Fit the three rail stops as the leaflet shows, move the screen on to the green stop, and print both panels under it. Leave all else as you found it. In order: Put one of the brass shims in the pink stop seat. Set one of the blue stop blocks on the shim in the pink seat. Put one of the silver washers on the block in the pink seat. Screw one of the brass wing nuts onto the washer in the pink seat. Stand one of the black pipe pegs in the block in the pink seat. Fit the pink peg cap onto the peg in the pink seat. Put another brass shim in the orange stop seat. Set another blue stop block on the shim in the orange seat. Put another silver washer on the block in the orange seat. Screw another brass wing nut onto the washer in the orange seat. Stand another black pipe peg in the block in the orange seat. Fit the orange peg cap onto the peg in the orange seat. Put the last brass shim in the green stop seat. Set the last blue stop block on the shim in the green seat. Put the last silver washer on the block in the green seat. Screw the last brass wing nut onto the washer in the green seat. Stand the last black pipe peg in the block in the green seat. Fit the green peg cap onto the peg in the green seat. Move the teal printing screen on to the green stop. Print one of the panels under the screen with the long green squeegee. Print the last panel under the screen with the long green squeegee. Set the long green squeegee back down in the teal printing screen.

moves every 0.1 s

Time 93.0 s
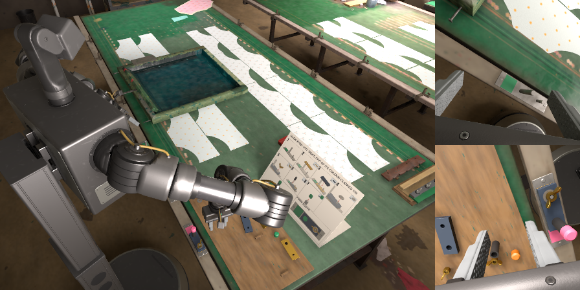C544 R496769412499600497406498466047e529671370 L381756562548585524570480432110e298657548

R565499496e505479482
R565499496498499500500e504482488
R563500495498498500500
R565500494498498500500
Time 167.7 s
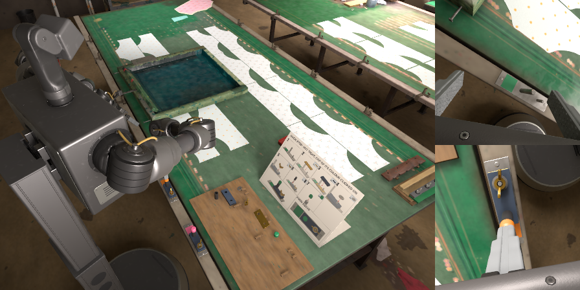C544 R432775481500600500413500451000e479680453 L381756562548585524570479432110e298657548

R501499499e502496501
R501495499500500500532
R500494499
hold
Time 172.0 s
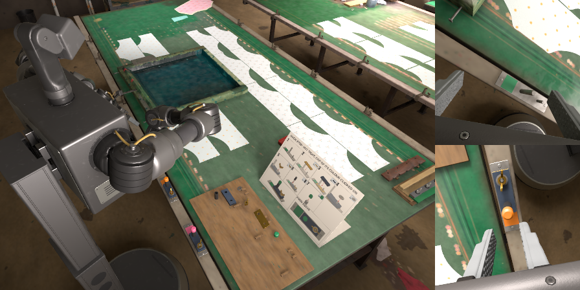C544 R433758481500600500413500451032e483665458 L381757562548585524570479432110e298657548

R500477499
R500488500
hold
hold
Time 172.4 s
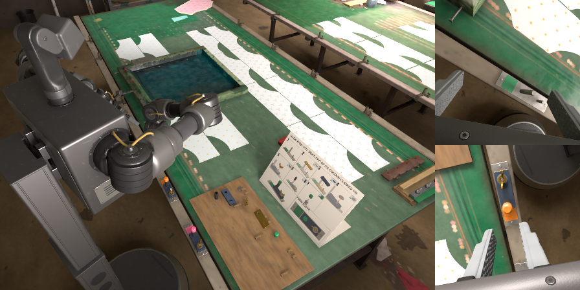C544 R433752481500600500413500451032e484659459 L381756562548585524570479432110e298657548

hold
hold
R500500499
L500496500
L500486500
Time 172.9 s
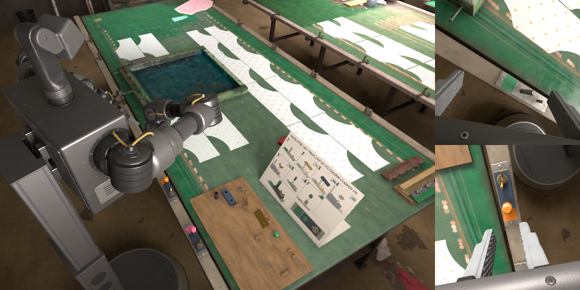C544 R433752481500600500413500451032e484659459 L381756562548585524570479432110e298657548

L500480500
L500486499
hold
hold
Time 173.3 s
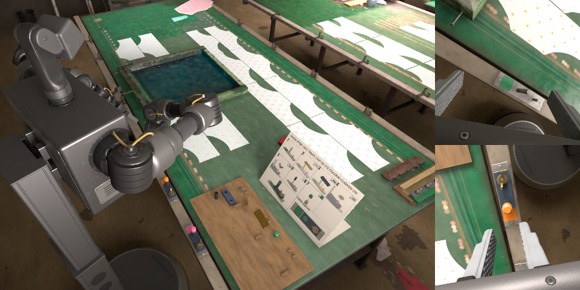C544 R433752481500600500413500451032e484659459 L381751562548585524570479432110e296654547

hold
B500500502
B500500510
B500500523
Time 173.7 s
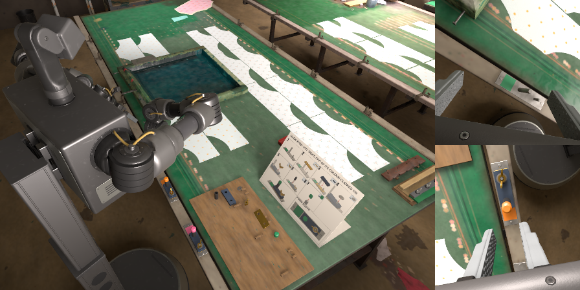C544 R432752482499600500414499449032e483659460 L379751562547585524572480433110e295654546

R499500500 B500500537
L498500501 B500500549
L497500500 B500500560
B500500567
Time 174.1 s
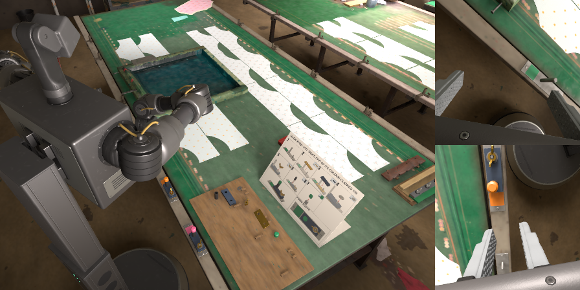C544 R420752489499600500423500436032e476659474 L355751560543585531581479445110e277654533

R499499500 B500500573
B500500577
B500500577
L499500500 B500500573
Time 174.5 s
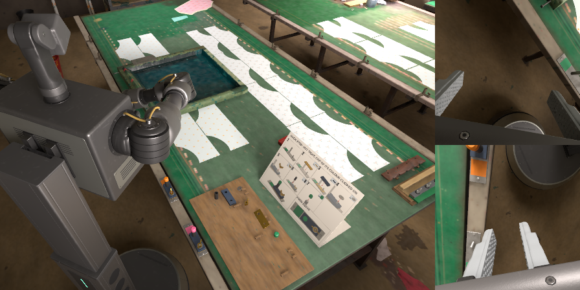C544 R401752496500600500439500421032e459659493 L322751550535585540591479464110e252654507

B500500570
B500500564
B500500553
L502499500 B500500542
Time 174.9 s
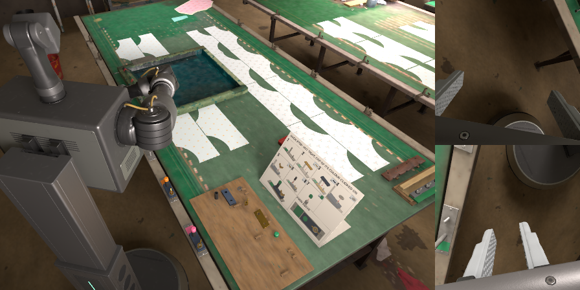C544 R385752498500600500454500411032e442659506 L298751538527585546596479481110e236654481

R502501500 B500500530
B500500516
R502500500 L503500501
hold
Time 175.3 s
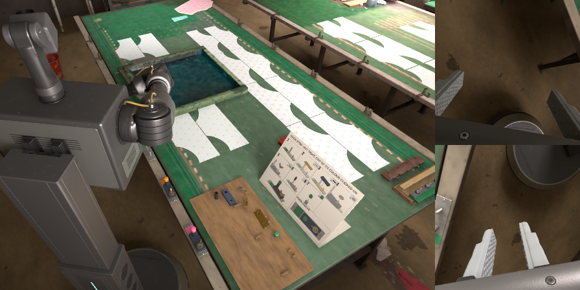C544 R382752498500600500458500409032e436659510 L293751534525585547597479485110e232654472

hold
hold
R500500500 L499500500
hold
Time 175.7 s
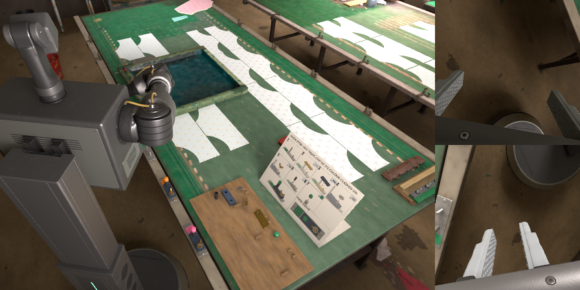C544 R382752498500600500458500409032e437659510 L293751534525585547597479485110e233654473

hold
hold
R501502500 L501502500
R500508500e500508500 L500508500e500509500
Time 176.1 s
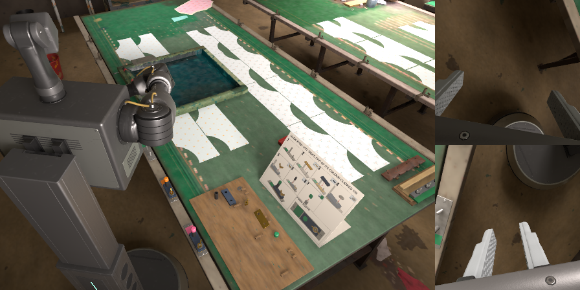C544 R383753498500600500458500409032e437659510 L293752535525585547597479485110e233655473

R500517500e500517500 L500517499e500517500
R500524500e500524500 L500524500e500523500
R500527500e500526499 L500527501e501525501
R500524500e500524499 L500524500e501523501
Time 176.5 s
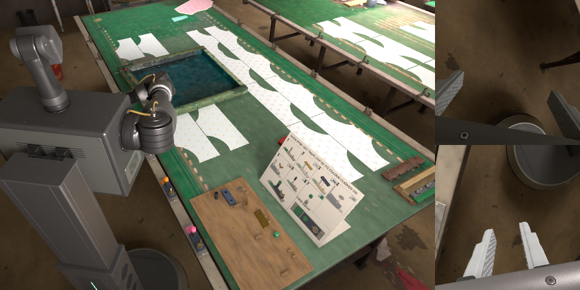C544 R382763498500600500458499409032e437668509 L293762535525585547597480485110e233663473

R500521500e500521500 L501521499e500521500
R500518500e500518501 L501517499e499519499
R501512499e500514501 L500512499e499515498
hold
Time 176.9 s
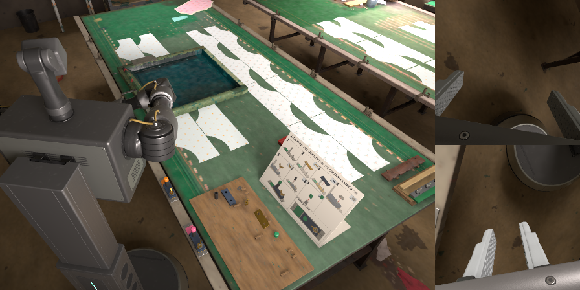C544 R382769498500600500458500409032e437676510 L293768534525585547597479485110e233671473

hold
R500500500
hold
hold
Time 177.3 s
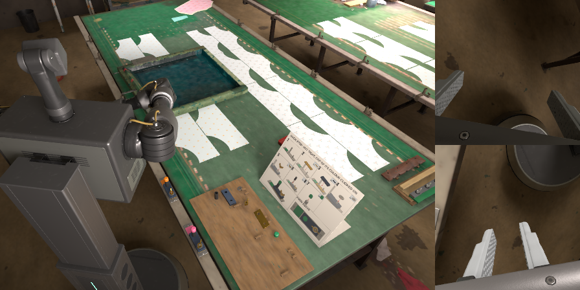C544 R382769498500600500458500409032e437676510 L293768534525585547597479485110e233671473

R514501495500499499540
R531501489500497499540e520492504
R548502483499495498540e530488505
R558502479498493497540e538489504
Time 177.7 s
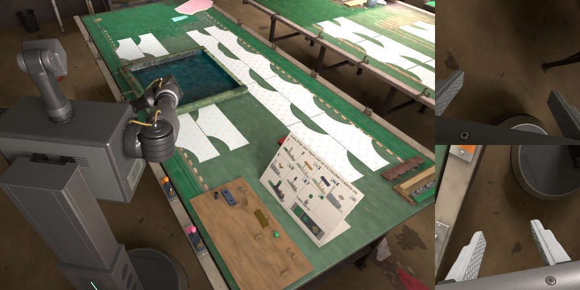C544 R396769493502600499462500407067e444673511 L293768534525585547597479485110e233671473

R563502477498492496540e541495501
R563503477499492496532
R563503478499492495500
R563502478499491495500
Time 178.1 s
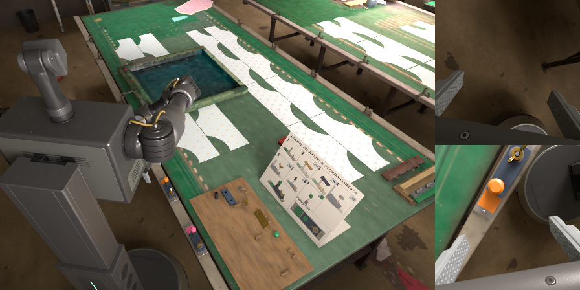C544 R422770484508600498473501404104e461673510 L293768534525585547597479485110e233671473

R562502478499490495500
R562503478499490494500e538501491
R562503478499490494500e539502488
R562502479499490494500e542502485 L500500500
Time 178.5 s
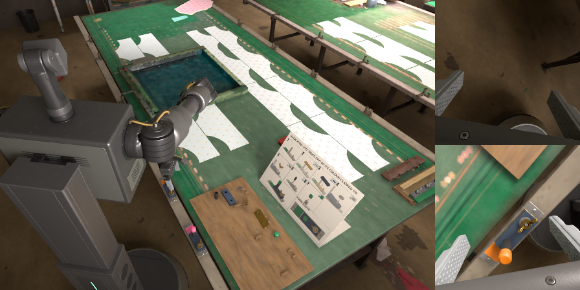C544 R447771474515599499488501401104e478673506 L293768534525585547597479485110e233671473

R563502477499489494500e546504481
R562502478500489494500e546504477
R562502476500490494500e549504472
R561501475501490494500
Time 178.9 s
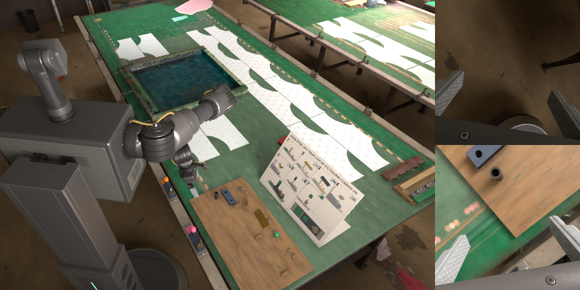C544 R473772465523597501503501400104e498675496 L293768534525585547597479485110e233671473

R561500474501489494500e559505453
R559500474501490494500
R556500475501491495500
R552500476501491496500
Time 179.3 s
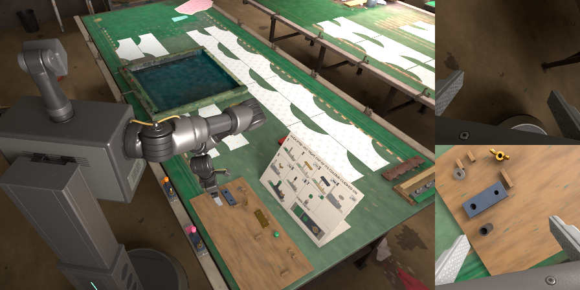C544 R496772454530595506517501401104e524675472 L293768534525585547597479485110e233671473

R549500478501492496500
R545500479501493496500
R542500480502493497500e526481384
R544500480502493497500e514476388
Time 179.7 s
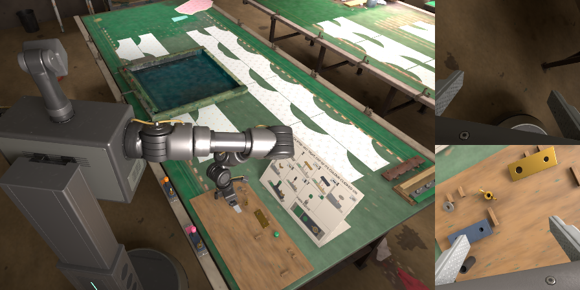C544 R515773445534594510526501404104e541669428 L293768534525585547597479485110e233671473

R548498479502493496500
R546503481502493497500
R544515482502493497500
R536524486502494498500
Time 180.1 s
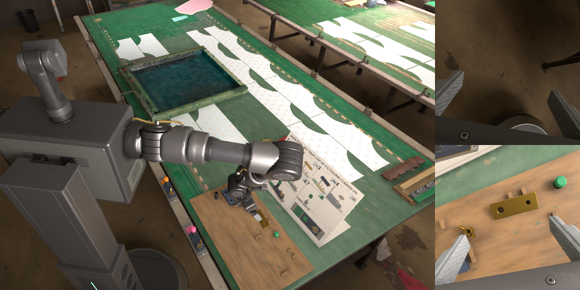C544 R533776436537592515535501406104e541660400 L293768534525585547597479485110e233671473

R521526493502495499500
R507521499
R500511501
R498503500500500500500
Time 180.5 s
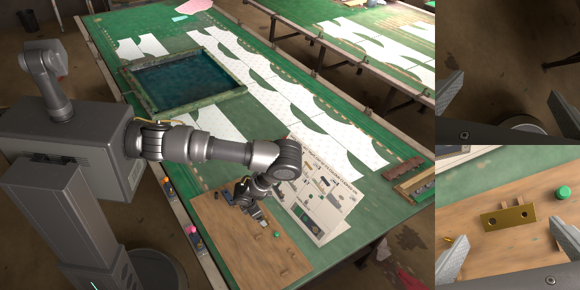C544 R537783435537591517538502408104e542662404 L293768534525585547597480485110e233671473

hold
hold
hold
hold
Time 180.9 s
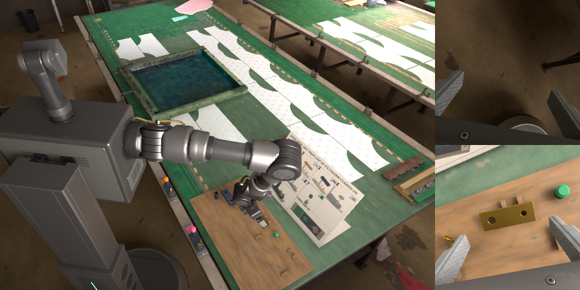C544 R537783435537591517538502407104e542662404 L293768534525585547597479485110e233671473

hold
R499501501
hold
hold
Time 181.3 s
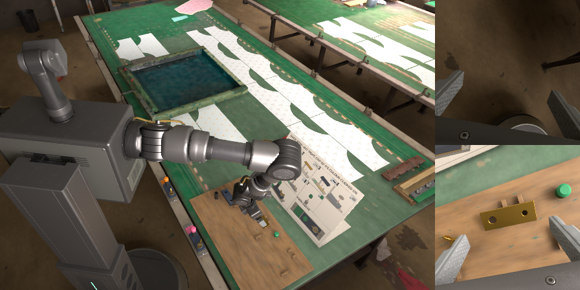C544 R537783435537591517538502407104e542663404 L293768534525585547597479485110e233671473

hold
R504508502500499499500
R508516503501499498500
R510522505
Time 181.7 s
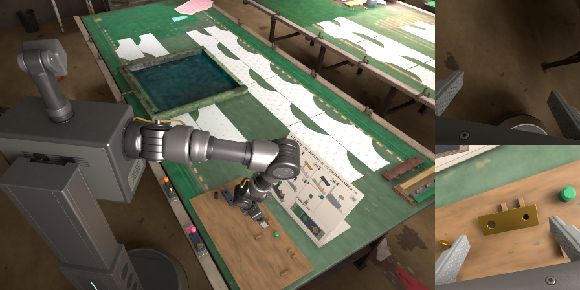C544 R539787436539590518539502408104e542665407 L293768534525585547597479485110e233671473

R510524505e499517515
R508520504e498517509
R505513501
R502505501
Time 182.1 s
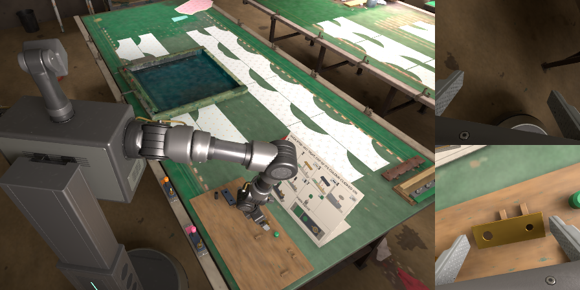C544 R542795437539590518539502408104e541671412 L293768534525585547597480485110e233671473

R500501501500500500460
R500500500500500500460
R500500500500500500460
R500500500500500500460
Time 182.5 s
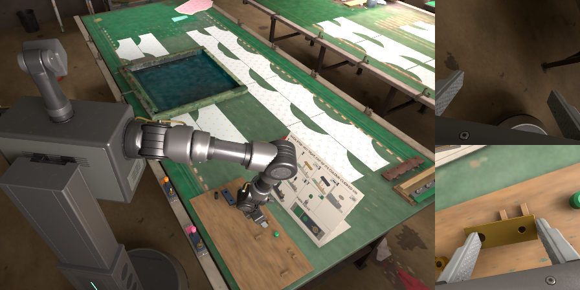C544 R541795437539590518539502408066e541672412 L293768534525585547597479485110e233671473

R500501500500500500460
R500501500500500500460
R500501501500500500460
R500500501500500500470
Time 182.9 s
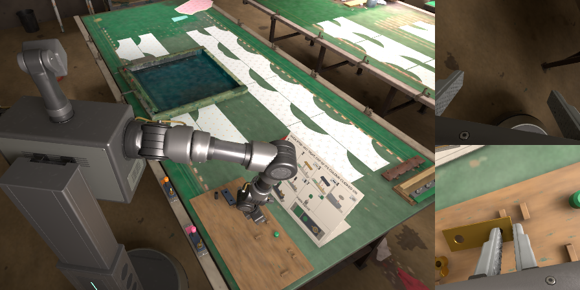C544 R541795437539590518539502408009e541672412 L293768534525585547597479485110e233671473

hold
hold
R501500500
R501495500
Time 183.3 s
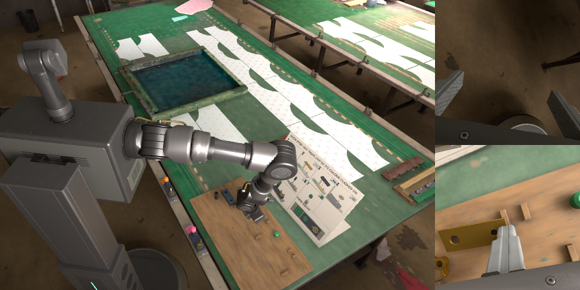C544 R541794438539590518539502408000e541672412 L293768534525585547597479485110e233671473

R500487500
R500471500
R498458502499500500500
R487455512499500501500
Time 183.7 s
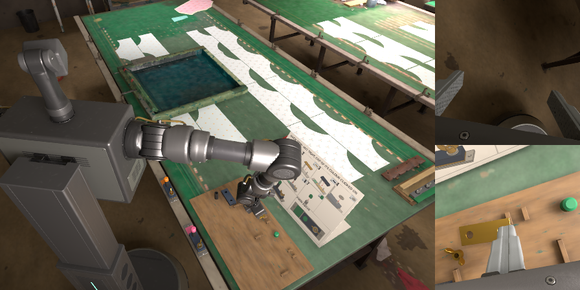C544 R541782438539591518539501408000e542663405 L293768534525585547597480485110e233671473

R473460524499499503500
R462476536498499504500
R455492543497499504500
R452501546497499504500
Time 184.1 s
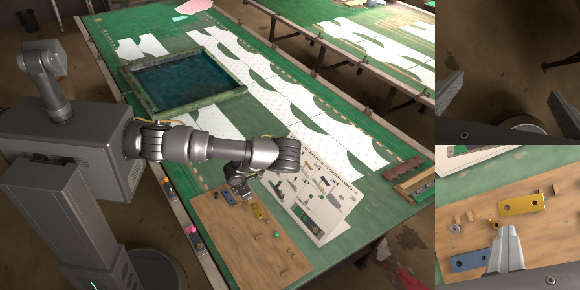C544 R525773453533593516540501408000e542663409 L293768534525585547597479485110e233671473

R452502546498499505500
R452500546498499505500
R451500545497499505500e482525578
R451500545497499505500e475519578
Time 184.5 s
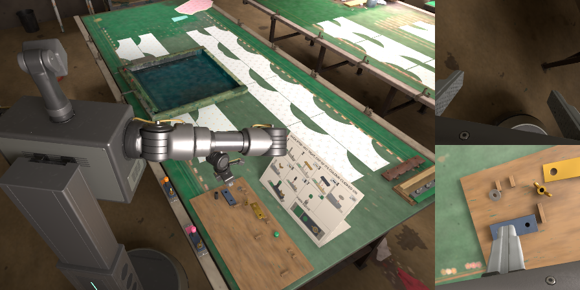C544 R505773471526596514542502409000e539676437 L293767534525585547597480485110e233671473

R451501545497499505500e471511575
R450501545496499505500e467501575
R451501544496498505500e463492571
R452500544497498505500e462491561
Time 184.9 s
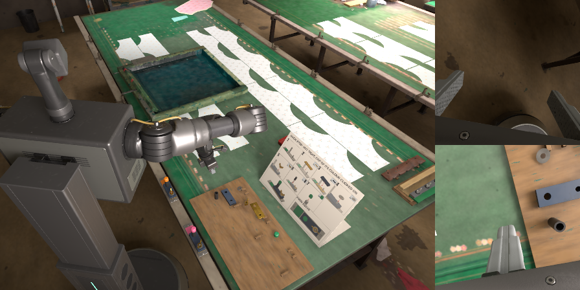C544 R486774490519598510543500410000e526677468 L293768534525585547597480485110e233671473

R452500544497499505500
R451500544497499506500
R451500544497499506500
R452500544498498505500
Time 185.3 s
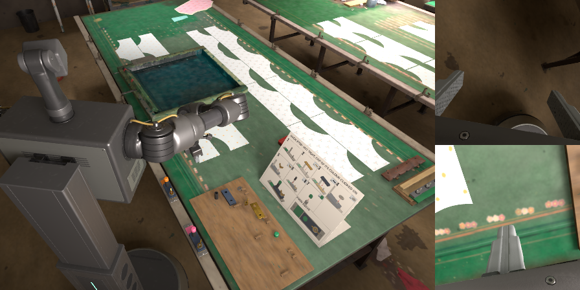C544 R466774508512599506545500410000e511677486 L293768534525585547597480485110e233671473

R452499544498498505500
R451499545498499505500
R451500545498499505500e454499528
R452500544498499504500
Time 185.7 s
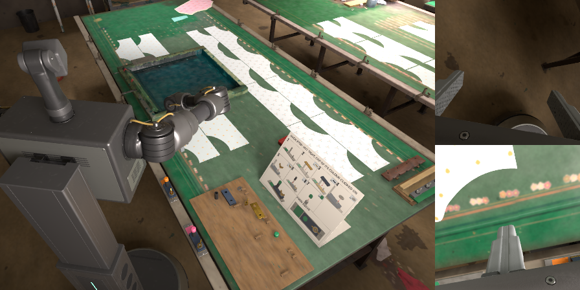C544 R446774527505600502546500411000e493678498 L293768534525585547597480485110e233671473

R452499544498499504500
R456500540498499504500
R462500535
R473500526500500502500
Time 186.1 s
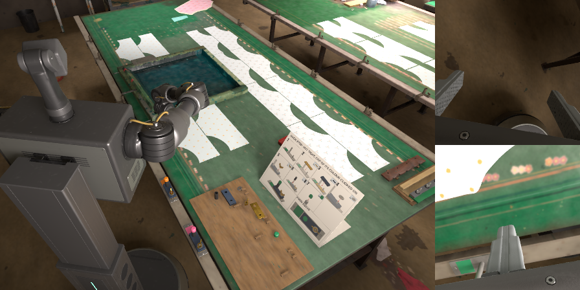C544 R429774543501600500547499412000e472678507 L293768534525585547597479485110e233671473

R483500517
R493500508
hold
hold
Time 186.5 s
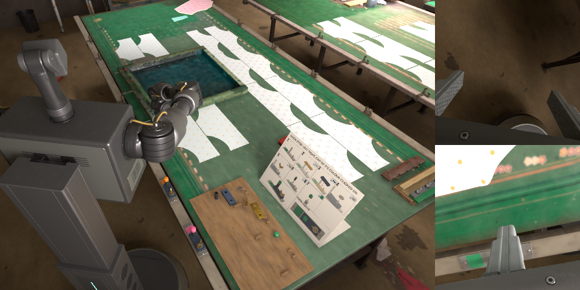C544 R426774546500600500547500412000e465678508 L293768534525585547597479485110e233671473

hold
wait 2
R501500499
hold
hold
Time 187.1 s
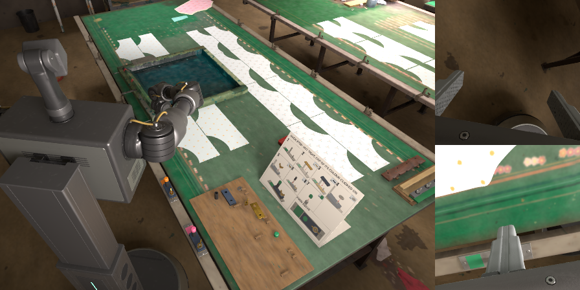C544 R426774546500600500547500412000e466678508 L293768534525585547597479485110e233671473

hold
R512500490500497500540
R525502478500493500540
R540503467500489500540
